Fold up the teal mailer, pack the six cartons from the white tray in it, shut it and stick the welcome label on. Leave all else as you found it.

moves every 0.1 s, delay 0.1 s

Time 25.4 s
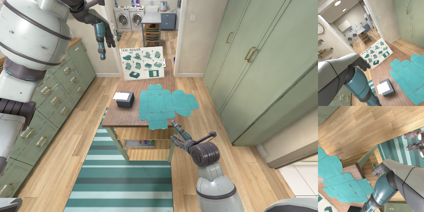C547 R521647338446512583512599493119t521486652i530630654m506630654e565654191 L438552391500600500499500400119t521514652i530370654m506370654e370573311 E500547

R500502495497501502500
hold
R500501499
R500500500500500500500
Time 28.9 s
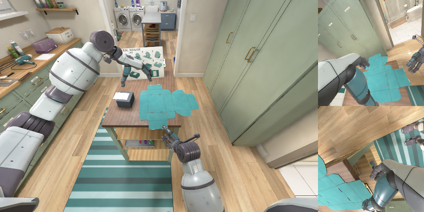C547 R507665346447514584508599488075t522510653i530604655m506606654e554656196 L469598388500600500405500469119t521519649i530364650m506363651e378594307 E500547

R493508505t500505500i500495500m500495500e495501504 L521536499500512500500t500498502m500505503
R493509505i500495500m500495500e494501504 L522540499500509500500t500498501i500503502m500504502
R493510505t500505500i500495500m500495500e495501504 L523546499500506500500t500493502m500502500
R492508505i500495500m500495500e501501506 L524548500t501488503i500505501m500503500
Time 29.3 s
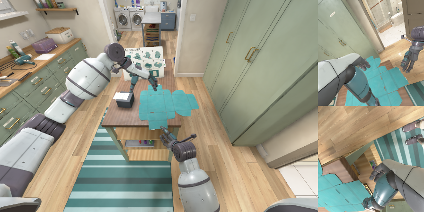C547 R504668348447514584508599488064t522515653i530598655m506600654e552657197 L477614387500600500401500486119t521515651i530369653m506369654e384601308 E500547

R493508504t500504500m500495500e506501507 L524547500t501500500i500501501m500501501
R496506502499501500500t500504500m500496500e506501505 L516531500t500504499m500500501
R499502501t500504500e503500503 L506512499
R499498501500500500500t499500500m499500500e501500501 L500498500501500500500
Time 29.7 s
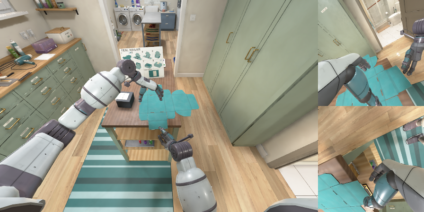C547 R502671349448514584507599488054t522519653i529594655m506594654e553657199 L485630387500600500401500486119t522512652i530370653m506370655e389606306 E500547

R499500499t500505500i500496500m500498500
R500502499t500501500i500498500m500499500
R498498503500501500500t500505500i500498500m500497500e500501504
R495496506500502500500i500498500m500499500e500502508
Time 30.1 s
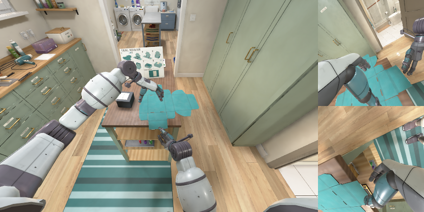C547 R502671350448514584507599488049t522522653i529591655m506593654e553657200 L485630387500600500401500487119t521514652i530370653m506370655e389606306 E500547

R493496506500503500500t500501500i500499500e500502509
R493496506500503500500t500503500i500496500m500497500e499501509
R493496506500503500500t500505500m500496500e495501507
R493496506500503500500i500495500m500496500e490501506
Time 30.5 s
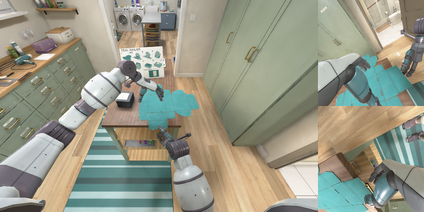C547 R499669352452514586507599488044t522525653i529588655m506590654e553658203 L485630387500600500401500487119t521514652i530370653m506370655e389606306 E500547

R494498506t500505500m500496500e494502507
R495497507500502500500t500504500i500496500m500496500e501502509
R496499506t500504500i500496500m500496500e503501508
R497500504t500505500i500495500m500496500
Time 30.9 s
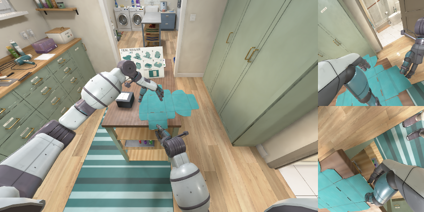C547 R497668355454514588506599487034t522530653i529584655m506586654e551658206 L485630387500600500401500487119t521514652i530370653m506370655e389606306 E500547

R498500504t500505500m500496500
R498500504t500501499i500499499m500500501
Rt500506499i500496499m500498500
Rt499501500i501500500m500499500
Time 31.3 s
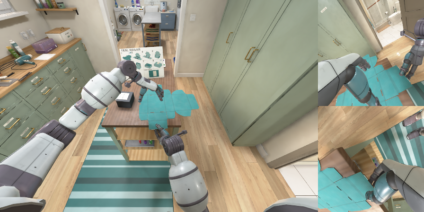C547 R496668357454514588506599487025t522535653i529580654m506582655e551659208 L485630387500600500401500487119t521514652i530370653m506370655e389606306 E500547

R500500500t500501500
Rt500505499i500498500m500497499
Rt500502500i500498500m500497500
Rt500503500i500496500m500495500
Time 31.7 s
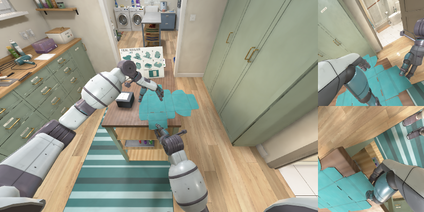C547 R496668357454514588506599487021t522538653i530579654m506580654e551659208 L485630387500600500401500487119t521514652i530370653m506370655e389606306 E500547

Rt500502501i500497501
Ri500496500m500495500
Rt500503500i500495500m500495500
Rt499504500i500494500m500495500
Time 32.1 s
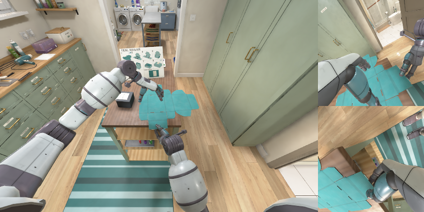C547 R496668357454514588506599487012t522542653i530574655m506574654e551659208 L485630387500600500401500487119t521514652i530370653m506370655e389606306 E500547

Rt499505500i500495500m500495500
Ri500494500m500495500
Rt500505500i500494500m500495500
Rt500505500i500499500m500496500
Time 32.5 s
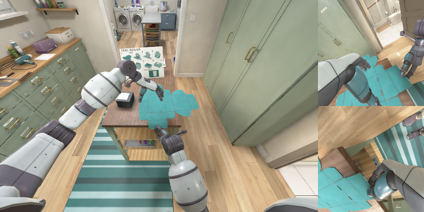C547 R496668357454514588506599487002t521546653i530569655m506569655e551659208 L485630387500600500401500487119t521514652i530370653m506370655e389606306 E500547

Rt501505498i500497498m500499499
Rt501511496i499493497m500498498
Rt502516494i499488495m500496497
hold
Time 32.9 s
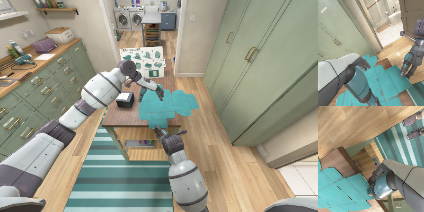C547 R496668357454514588506599487000t521548653i530566654m506567654e551659208 L485630387500600500401500487119t521514652i530370653m506370655e389606306 E500547

Rm500495498
Rt502516495
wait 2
R506500487500499500500
R512500473500498500500e518496474
R515501466500498500500e524494468
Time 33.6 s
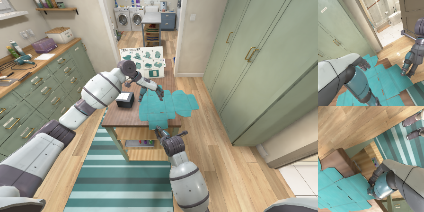C547 R499668351453515587506599487000t521549653i530567655m505567654e554658203 L485630387500600500401500487119t521514652i530370653m506370655e389606306 E500547

R515500467501497500500
R517499470501496500500
R520500472500495500500
R525500477500493500500
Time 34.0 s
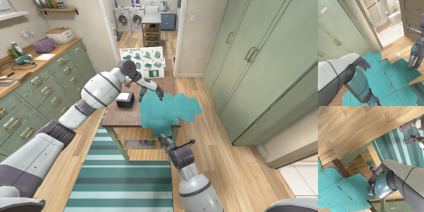C547 R505668339449514585507599488000t521549653i530567655m505567654e565654191 L485630387500600500401500487119t521514652i530370653m506370655e389606306 E500547

R530501481500491500500e532489481
R533500484500490501500e521489481
R534500486500489501500e514491481
R534499487501489500500e523489487
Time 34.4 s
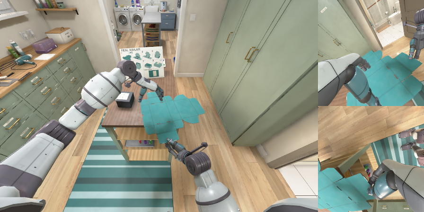C547 R517668331437514577508599489000t521549653i530567655m505567654e575650183 L485629387500600500401500487119t521514652i530370653m506370655e389606307 E500547

R535501488500489500500e538487493
R536500492500488500500
R537501495500487500500
R538500500500486500500
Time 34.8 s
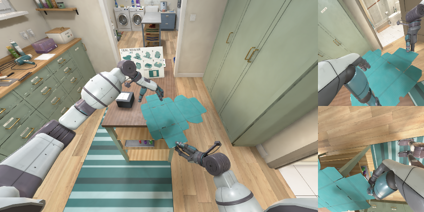C547 R531668326425514565511599490000t521549653i530567655m505567654e594643182 L485630387500600500401500487119t521514652i530370653m506370655e389606306 E500547

R538500504500485500500
R537500508500484500500t501515494
R535500510500484500500
R522500508500490500500
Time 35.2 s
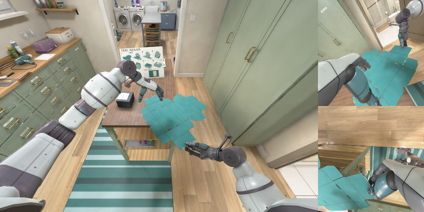C547 R546668328413514547512599493000t521548653i530566654m505567654e616635192 L485630387500600500401500487119t521514652i530370653m506370655e389606306 E500547

R509500503500496500500
hold
hold
hold
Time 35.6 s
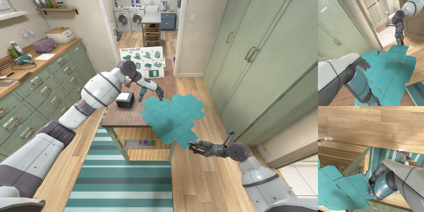C547 R548668329411514544513599493000t521548653i530566654m505567654e618634194 L485630387500600500401500487119t521514652i530370653m506370655e389606306 E500547

hold
R514501507500492500500
R527501514500484500500
R535499521501481501500
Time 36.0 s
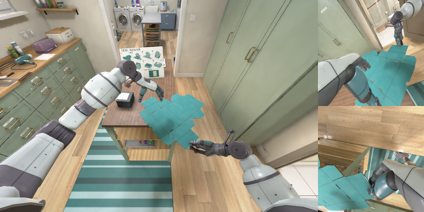C547 R553668331407515535514599494000t521548653i530566654m505567654e624631200 L485629387500600500401500487119t521514652i530370653m506370655e389606307 E500547

R532500523500480501500
R528500524500480500500
R524499526500480500500
R521499529500481500500
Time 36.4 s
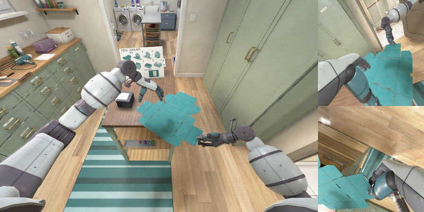C547 R563668338402514511514599498000t521548653i530566654m505567654e630628215 L485630387500600500401500487119t521514652i530370653m506370655e388606306 E500547

R518499532501481500500
R515500534501480499500
R512500535500480499500
R508499536500481499500
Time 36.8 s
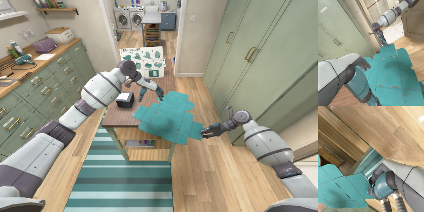C547 R571668350402513484513599502000t521548653i530566654m505567654e631626239 L485630387500600500401500487119t521514652i530370653m506370655e389606306 E500547

R505499537500481499500
R502500538501481499500
R500499537501482499500
R499500523500488499500
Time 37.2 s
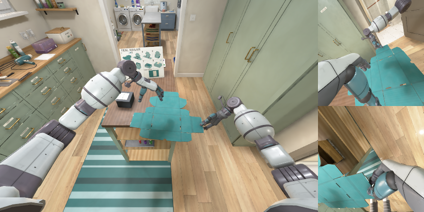C547 R574668366411513456512599506000t521548653i530566654m505567654e622621274 L485630387500600500401500487119t521514652i530370653m506370655e389606306 E500547

R499500509
R500501499501499499500
hold
hold
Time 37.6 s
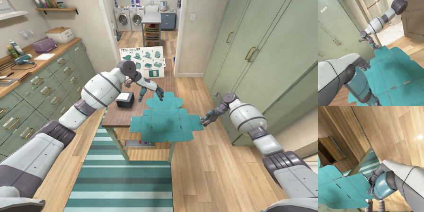C547 R574668368414514452512599507000t521548653i530566654m505567654e620619278 L485629387500600500401500487119t521514652i530370653m506370655e389606307 E500547

L510517495
R499501501 L521535490
L527544485
Rt500515495m501495497 L526541486501499500500
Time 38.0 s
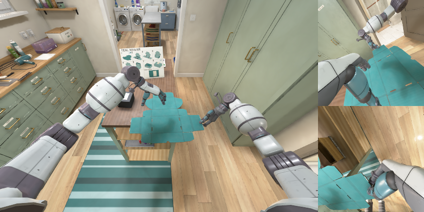C547 R574668368414514452512599506000t521548653i530566654m505567654e620620278 L492641383500600499401500487119t521514652i530370653m506370655e392612304 E500547

L525541486
L521543487
L513540492
L505535497
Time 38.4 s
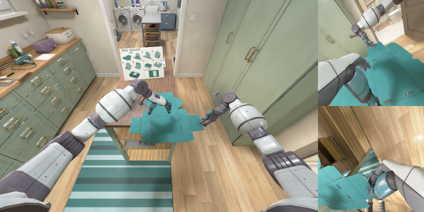C547 R574668368414514452512599507000t521548653i530566654m506567654e620619278 L501658378500600500401500486119t521514652i530370653m506370655e397620299 E500547

L500528500
L499523500500500500500
L499513500
hold
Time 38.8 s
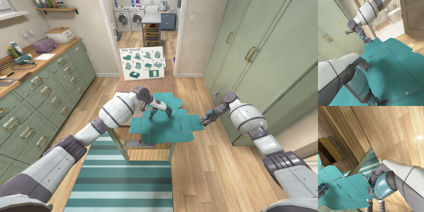C547 R574668368413514452513599507000t521548653i530566654m506566654e620619278 L501666379501600501401501486119t521514652i530370653m507370654e398622297 E500547

hold
hold
Ri500491497m500495498 Lm499500501
Rt500504499i500506501m500501500 L500505500
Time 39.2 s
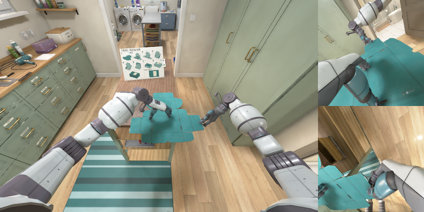C547 R574668368413514452513599507000t521548653i530566654m506566654e620620278 L501666379502600501401503486119t521514652i530370653m506370654e397623297 E500547

Rt497477504i501542501m499525503
Rt502434496i503577489m499564496
Rt499419484i500580478m500581483 Lm498500501
Rt501434476i499554475m501565477
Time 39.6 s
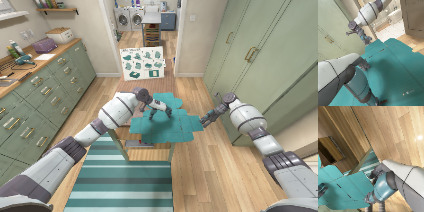C547 R574668368414514452512599507117t521493653i532636647m505624652e620620278 L501666379503600501401503486119t521514652i530370653m506370654e398623297 E500547

Rt499465480m501532482
Rt501485489i499508493
Rt501494494m500506495 Lm499499501
hold
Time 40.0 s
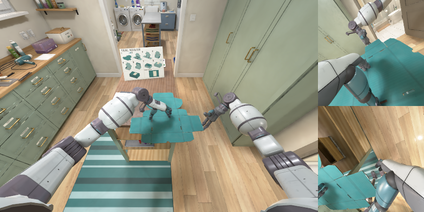C547 R574668368414514452512599507119t521457632i530660631m506657634e620620278 L501666379503600501401503486119t521514652i530370653m506370654e398623297 E500547

Rt500502500i500497502m500500501
R503500492505501501500t500501500i500499500m500500501e515498482
R507499478513502502500i500499501e533496458
R510499468518504503500t500501500m500499500e538498440 Lm498499501
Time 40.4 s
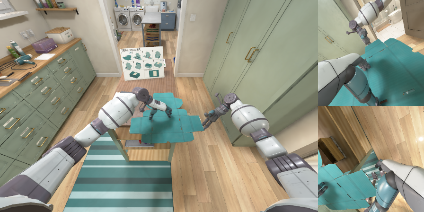C547 R574668366413516453512599512119t521458631i530658632m506659633e622619276 L501666378503600501401503486119t521514652i530370653m507370654e398623296 E500547

R510498465519504504500t500501501m500499501
R509498466519504505500
R509498467519504505500t500501501i500499501
R509499467519504504500m500499500
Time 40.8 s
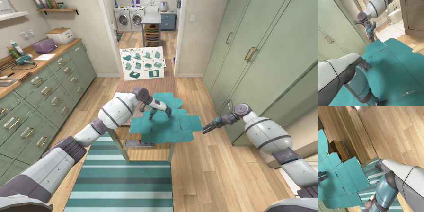C547 R578667351410524464508591541119t521459632i530658632m506658634e637619245 L501666379503600501401503486119t521514652i530370653m506370655e398623297 E500547

R509499467519504504500t500503502i500497502m500498501 Lm498498500
R505501467519502505500i500498502m500497502
R500505467519501505500i500498501m500499500
R494509468519499504500t500499499i501500500m500501500
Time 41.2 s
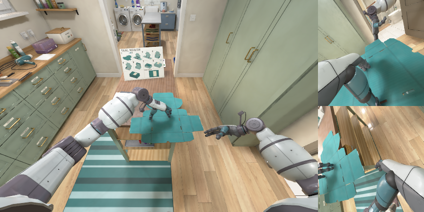C547 R580667339408529473506578562119t521461634i530656634m506656635e641617226 L501666379503600501401503486119t521514652i530370653m506370655e397623297 E500547

R491511468519498504500t500501503i500497503m500498503
R489512468519497504500t500503505i500496504m500496504
R488514468519497504500i500496504m500495504
R488513469519497504500t500504503i500499500m500499500 Lm499498500
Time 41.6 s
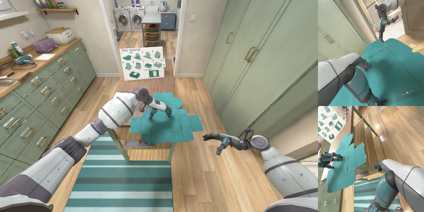C547 R575672324408532479500555584119t521464638i530652638m506653639e633623201 L501666379503600501401503486119t521514652i530370653m506370654e398623297 E500547

R488513469519497504500t500505503i500497502m500498501
R485513470519497504500t500499500i500498502m500498502
R479513473519496504500t500502501i500497503m500496504
R468512478517495504500i500496504m500496504 Lm498498501
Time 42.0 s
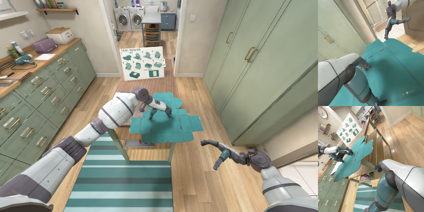C547 R569677312407533484494529596119t521466640i530650640m506650641e619629185 L501666379502600501401503486119t521514652i530370653m506370654e398623297 E500547

R457511485516495504500t500503501i500495504m500496504
R449511490515495504500t500502501m500496503
R445510493514495504500
R444507500510496503500
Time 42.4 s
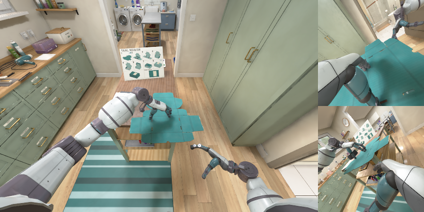C547 R549682307407532484486506599119t521469642i530645644m506645645e603638180 L501666379502600501401503486119t521514652i530370653m506370655e398623297 E500547

R444504507506497502500
R445501514t500501500
R446500516500500501500t500502501i500497501m500498500
R462499513t500501501i500500501m500501500
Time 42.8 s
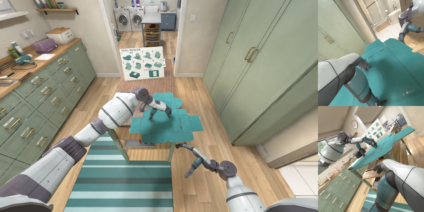C547 R526682311406531484483500599119t521471642i530644644m506645645e592645185 L501666379502600501401503486119t521514652i530370653m506370655e398623297 E500547

R483500506i500501500
Rm500501500 Lm498497500
hold
R501500500
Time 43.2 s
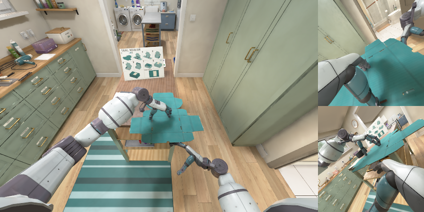C547 R521682313406531484483501599119t521471643i530645644m506645645e590646186 L501666379502600501401503486119t521514652i530370653m506370655e397623297 E500547

hold
R500496501i500499500 Lm499497500
R501481504
R501466506500500499500
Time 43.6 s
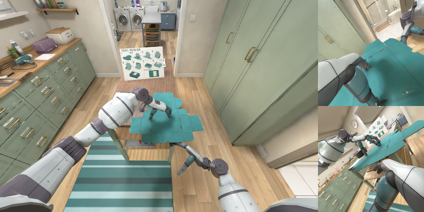C547 R521681313406531484483501599119t521471643i530644644m506645645e591646185 L501666379503600501401503486119t521514652i530370653m506369654e398623297 E500547

R501460509501500498500
R500461513501500497500i500501500 Lm499498500
R500464521501500497500e513500519
R499468528501499496500i501501500e512503528 Li501500500m500499500
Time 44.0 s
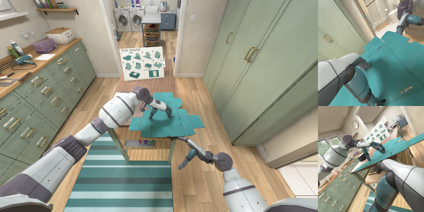C547 R521663318407534485484500599119t521471643i529644645m506645645e598644190 L501665379500600501401500486119t520515651i529370653m505368654e398622298 E500547

R499474534501499494500i501501499e512505536 Lt502499501m500501500
R499481535501500492500 Lm501502500
R499491530502500492500i502503498 Lt504498501
R500498524502499493500 Lt506498501i503501501
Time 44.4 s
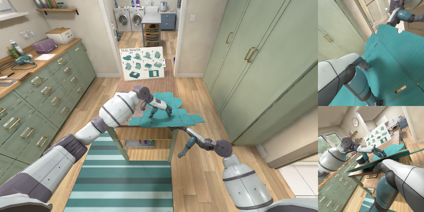C547 R521655330411543485484501599119t521471643i529642645m506645645e602646203 L501664380500600501401500485119t517515651i527369653m506369654e398621299 E500547

R500503520501499494500i502505498 Li504502501
R503502515501500495500t500501500 Lt509497502i505502501
R513500501501500499500i501505498
R524498489500500503500 Lt511495502i506502501
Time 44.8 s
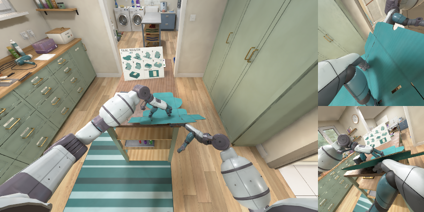C547 R523657333414548485483501599119t522472643i530644645m506645645e604645206 L501664380500600501401500485119t516516651i528370653m506369654e398621299 E500547

R533499487500501504500i501504498 Lt512495502
R536501490500501504500i501503498 Lt512494503
R537504494500501503500t500499500e507493485 Lt513494503i505503501
R537506496500501502500 Lt513493503
